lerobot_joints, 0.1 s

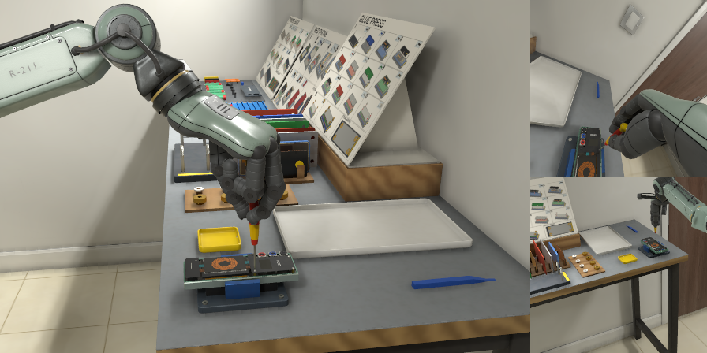R joints 19 3 104 -20 -70 33, 570 -219 136, 10 -4 -99, 63 -77 10, 0, tips 22 45 148, 31 67 151, 8 63 149, -14 50 70. Torso joints 824. Base. Camera 245 -787 425, 49 80 -35, 85 -52 0
{"j1.pos": 18.7, "j2.pos": 3.1, "j3.pos": 104.5, "j4.pos": -20.1, "j5.pos": -69.8, "j6.pos": 33.1, "grip.pos": 0, "thumb_x.pos": 21.9, "thumb_y.pos": 45.1, "thumb_z.pos": 148.4, "index_x.pos": 31.3, "index_y.pos": 66.8, "index_z.pos": 150.5, "middle_x.pos": 8.0, "middle_y.pos": 62.5, "middle_z.pos": 149.2, "ring_x.pos": -13.6, "ring_y.pos": 50.3, "ring_z.pos": 69.8, "t1.pos": 824.2, "forward.pos": 0.0, "left.pos": 0.0, "turn_left.pos": 0.0}

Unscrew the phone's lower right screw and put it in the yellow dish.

{"j1.pos": 24.0, "j2.pos": 2.0, "j3.pos": 105.4, "j4.pos": -7.2, "j5.pos": -65.4, "j6.pos": 14.2, "grip.pos": 0, "thumb_x.pos": 22.7, "thumb_y.pos": 50.8, "thumb_z.pos": 146.7, "index_x.pos": 29.8, "index_y.pos": 60.3, "index_z.pos": 148.3, "middle_x.pos": 8.1, "middle_y.pos": 62.2, "middle_z.pos": 149.2, "ring_x.pos": -13.6, "ring_y.pos": 50.3, "ring_z.pos": 69.7, "t1.pos": 824.0, "forward.pos": -0.1, "left.pos": 0.0, "turn_left.pos": 0.0}
